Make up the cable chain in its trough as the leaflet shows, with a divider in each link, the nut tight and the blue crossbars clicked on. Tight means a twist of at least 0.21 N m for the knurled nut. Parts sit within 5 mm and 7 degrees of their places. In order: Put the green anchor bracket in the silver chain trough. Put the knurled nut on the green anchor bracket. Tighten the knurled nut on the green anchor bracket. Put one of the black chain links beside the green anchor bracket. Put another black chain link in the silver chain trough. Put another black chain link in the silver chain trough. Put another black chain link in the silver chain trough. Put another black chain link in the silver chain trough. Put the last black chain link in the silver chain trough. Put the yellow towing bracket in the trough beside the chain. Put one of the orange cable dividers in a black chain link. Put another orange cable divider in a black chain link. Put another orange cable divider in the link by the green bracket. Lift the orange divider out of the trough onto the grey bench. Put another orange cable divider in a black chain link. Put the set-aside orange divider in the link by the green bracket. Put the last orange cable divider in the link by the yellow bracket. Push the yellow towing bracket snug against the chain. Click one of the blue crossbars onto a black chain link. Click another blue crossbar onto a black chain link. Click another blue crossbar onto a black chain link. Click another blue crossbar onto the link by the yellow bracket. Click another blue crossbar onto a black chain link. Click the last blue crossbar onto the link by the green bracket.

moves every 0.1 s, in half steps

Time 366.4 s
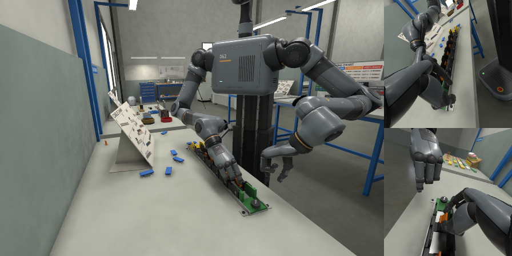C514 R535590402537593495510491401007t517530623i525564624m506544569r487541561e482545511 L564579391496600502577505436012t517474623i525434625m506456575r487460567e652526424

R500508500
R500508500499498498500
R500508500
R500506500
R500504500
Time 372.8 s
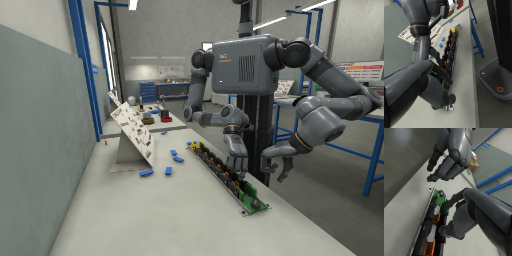C514 R535584407483598494512496401025t516518624i526575625m506544575r487540567e499551511 L564579391496600503577505436012t517474623i525434625m506456575r487460567e652526424

R448462562502500489500
R462460540506506491500
R488458511511512495500
R504468492512514499500
R509480489507510503500
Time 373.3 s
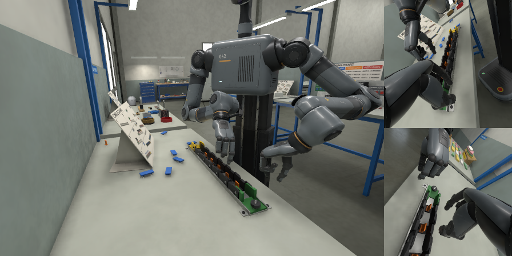C514 R529574415489599500506501400025t516518624i526575625m506544575r487540567e497551516 L564579391496600502577505436012t517474623i525434625m506456575r487460567e652526424

R505490494504504502500
R501496502
hold
R500500500
B500500499
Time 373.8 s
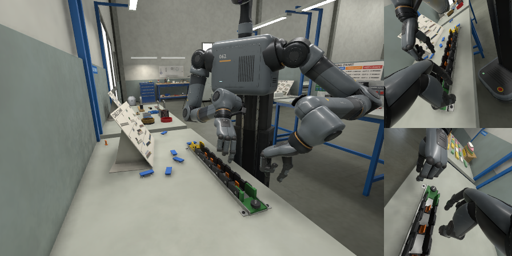C514 R529572414488599502504503400025t516518624i526575625m506544575r487540567e498551514 L564579391496600502577504436012t517474623i525434625m506456575r487460567e652526424

B503500491
B508500476
B513499458
R493502500 L492500498 B518499444
B521499436
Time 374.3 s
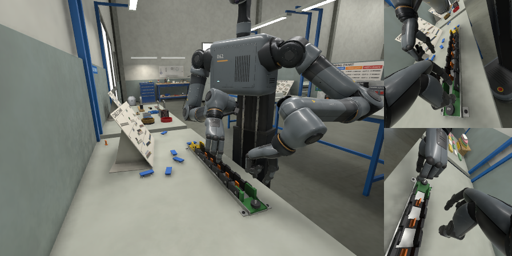C514 R517572415488599503492503400025t516518624i526575625m506544575r487540567e497551518 L548578389496600503569505428012t517474623i525434625m506456575r487460567e640526411

B521499434
B520499436
R502498503 B519499442
B516499453
R500500500 B511499468
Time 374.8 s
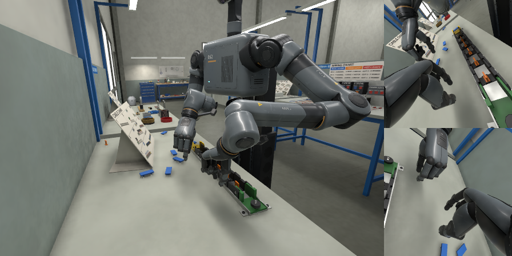C514 R491572422489599506470503405025t516518624i526575625m506544575r487540567e496551527 L516579389497600504551505414012t517474623i525434625m506456575r487460567e610526390

B505500485
R506498498 L507500500
hold
hold
hold
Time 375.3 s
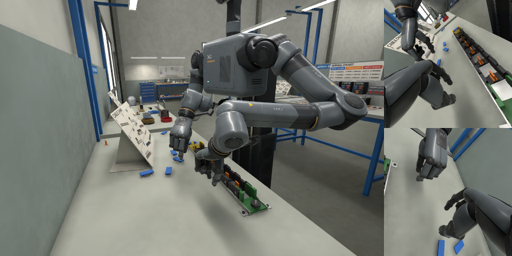C514 R489572423489599506467503405025t516518624i526575625m506544575r487540567e496551527 L513579389497600504548505413012t517474623i525434625m506456575r487460567e607526388

hold
hold
hold
hold
hold
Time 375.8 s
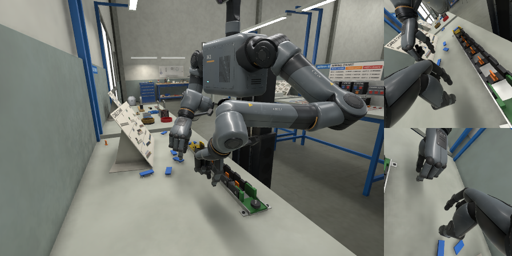C514 R489572423489599506467503405025t516518624i526575625m506544575r487540567e496551527 L513579389497600504548505413012t517474623i525434625m506456575r487460567e607526388

R494486502496500501500t501503500
R483468507487500502500t501507500i500496500
R460444520472498505500t500506500
R438424533456496506500i500496500
R422420541448494506500t500500499i500499500
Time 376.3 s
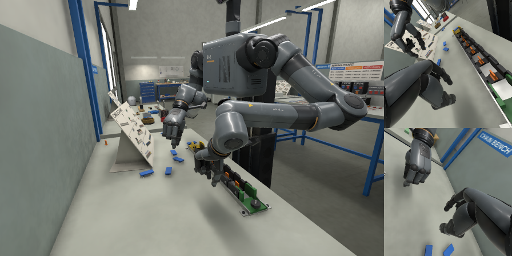C514 R481561426487598486469482407017t517524624i526571625m506544575r487540567e494549538 L513579389497600504548505413012t517474623i525434625m506456575r487460567e607526388

R411422543447494504500t501508498i500492498m500500499r500500499
R405428545451494502500t500501500i500499500m500500501r500501500
R403434546455494501500t500505499i499495499m500500499
R401440550458496499500t501514496i499486496m500500497r500500498
R401444553462496497500t500501500i500499500m500501500r500499500
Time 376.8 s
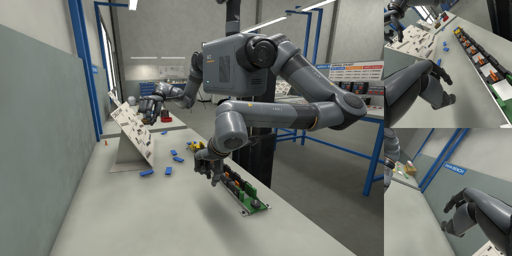C514 R455541436488582444473443422005t517532622i525562623m506544573r487541566e489537565 L513579389497600504548505413012t517474623i525434625m506456575r487460567e607526388

R399450558468498495500t500493502i501506502m500500502r500500501
R399454561474500494500t499489503m500500502
R400450563480504492500
R401446565484506491500
R405458570488508489500
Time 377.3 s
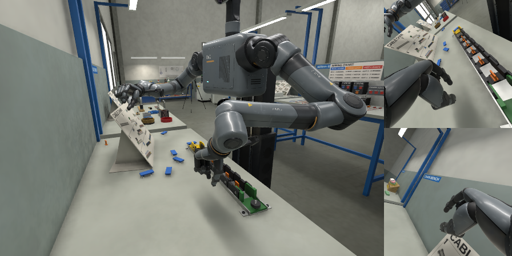C514 R430528451492568428469429437015t517525624i525568625m506544575r487541567e477509582 L512579389497600504548505413012t517474623i525434625m506456575r487460567e607526388

R407472573493510486500
R409484576497512485500
R410490578500514483500
R412498581505518479500
R414506583507520478500
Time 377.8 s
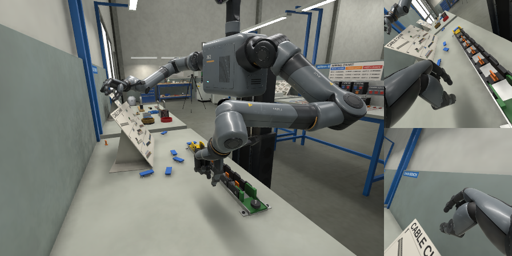C514 R404521472493567426451433444015t517525624i525568625m506544575r487541567e473480586 L513579389497600504548505413012t517474623i525434625m506456575r487460567e607526388

R420524585510522476500
R427536581511522478500
R454526550507514486500
R484508516
hold
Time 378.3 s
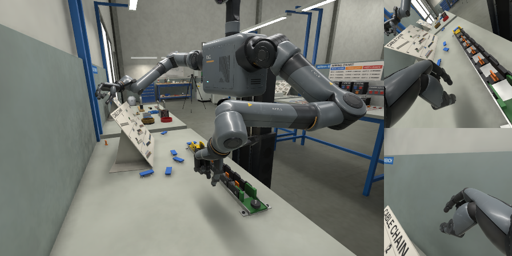C514 R386527492493573432431447450015t517525624i525568625m506544575r487541567e471472585 L512579389497600504548504413012t517474623i525434625m506456575r487460567e607526388

R503500498
hold
R496502505502504499500
R471514539508514487500
R446530573514522478500
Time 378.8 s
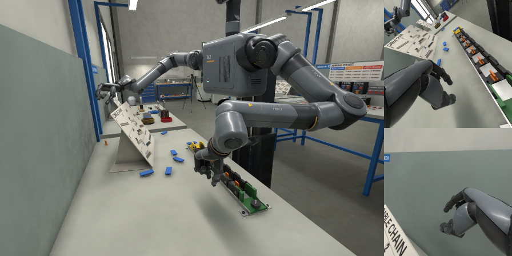C514 R386527493492574433429449451015t517525624i525568625m506544575r487541567e471471585 L513579389497600504548505413012t517474623i525434625m506456575r487460567e607526388

R436540587516526474500
R439552588517528472500
R444562584517530472500
R450572580517530472500
R456584574516526474500
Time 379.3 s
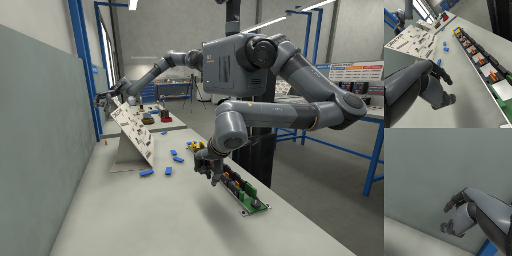C514 R368543520497586448407479470015t517525624i525568625m506544575r487541567e466472582 L513579389497600504548505413012t517474623i525434625m506456575r487460567e607526388

R462594565514524478500
R469604555513522479500
R477606545510518483500
R484592533508514490500
R491574523505510494500
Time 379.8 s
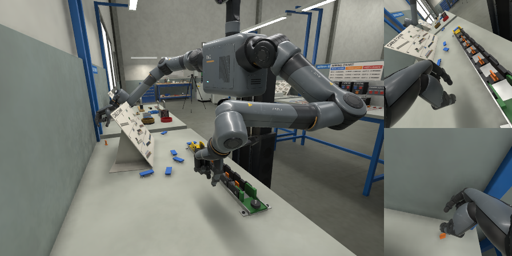C514 R360570535503590457401497486015t517525624i525568625m506544575r487541567e458484574 L512579389497600504548505413012t517474623i525434625m506456575r487460567e607526388

R497566514
R499562506
R501550502
R501530502501502502500
R501514502
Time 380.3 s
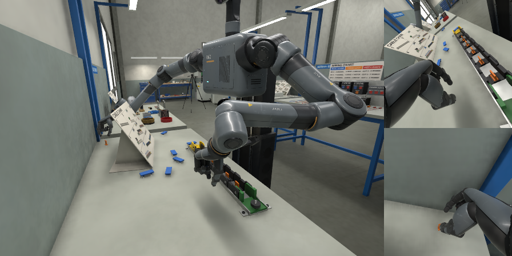C514 R360584537503591458401498488015t517525624i525568625m506544575r487541567e456495570 L512579389497600504548505413012t517474623i525434625m506456575r487460567e607526388

R500502500
hold
hold
hold
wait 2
R499500498
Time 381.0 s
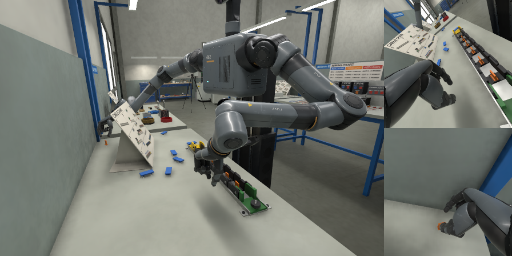C514 R360585537503591459401498489015t517525624i525568625m506544575r487541567e456496570 L512579389497600504548505413012t517474623i525434625m506456575r487460567e607526388

hold
hold
hold
R502502499
R502506499
R502510499499502498500
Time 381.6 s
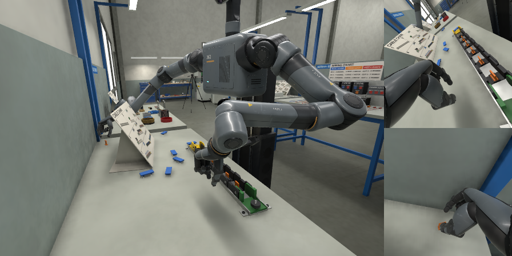C514 R360585537503591459401498489015t517525624i525568625m506544575r487541567e456496569 L513579389497600504548505413012t517474623i525434625m506456575r487460567e607526388

R502510499
R502510499500502500500
R502512499
R502512499
R502510499
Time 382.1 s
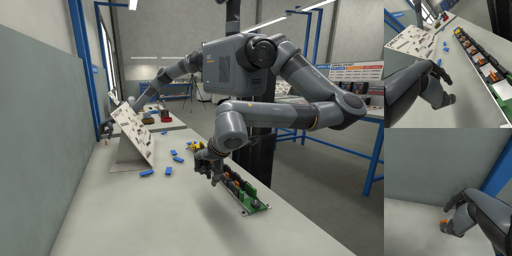C514 R360588537503591458400499490015t517525624i525568625m506544575r487541567e456499568 L513579389497600504548505413012t517474623i525434625m506456575r487460567e607526388

R501510497
R499512498
R500512500
R501510502
R502510499
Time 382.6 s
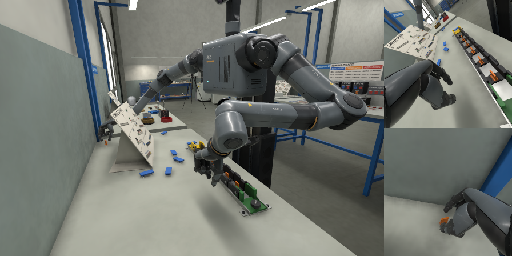C514 R360591537503591458401499490015t517525624i525568625m506544575r487541567e456501567 L512579389497600504548505413012t517474623i525434625m506456575r487460567e607526388

R500510500
R500512500
R500510500
hold
hold
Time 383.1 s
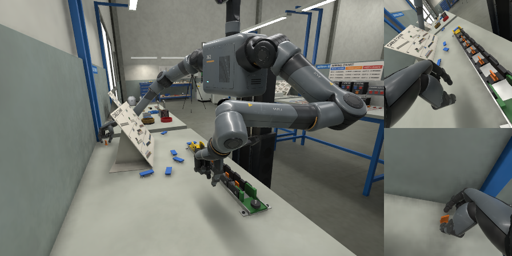C514 R360594536503591458401498490015t517525624i525568625m506544575r487541567e456504566 L512579389497600504548505413012t517474623i525434625m506456575r487460567e607526388

R500500500500498500500t500503500i500499500
R498502501500496500500t500506500i499495500
R498502501500496500500t500506500
Rt500505500i499495500
Rt500505500i499495500
